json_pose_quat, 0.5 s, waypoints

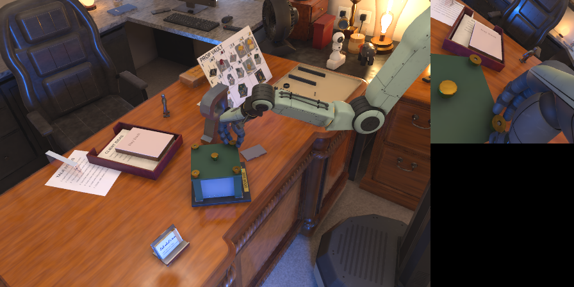R 648 180 152, 0 0 -100, 94 -34 0, 27, tips 17 32 148, 32 78 149, 8 79 150, -13 51 69. Base. Camera 242 1076 983, 36 -67 -65, -91 -41 -8
{"arm": {"position": [0.648, 0.180, 0.152], "rotation": [0.000, 0.819, 0.574, -0.001], "gripper": 0.027, "thumb": [0.017, 0.032, 0.148], "index": [0.032, 0.078, 0.149], "middle": [0.008, 0.079, 0.150], "ring": [-0.013, 0.051, 0.069]}, "base": [0.000, 0.000, 0.000]}

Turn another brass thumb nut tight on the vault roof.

{"arm": {"position": [0.648, 0.181, 0.155], "gripper": 0.036, "thumb": [0.019, 0.028, 0.149], "index": [0.032, 0.085, 0.150], "middle": [0.008, 0.084, 0.150], "ring": [-0.013, 0.049, 0.079]}}
